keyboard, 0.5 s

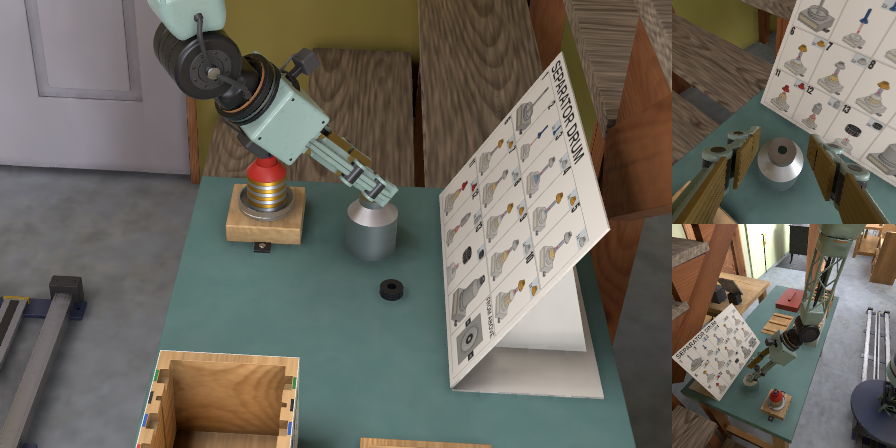R 70 842 1250, 63 71 32, 45 0 -89, 66. Camera 971, 2 60 80, 100 -3 0

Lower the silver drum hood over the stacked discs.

> d8 f18 w5
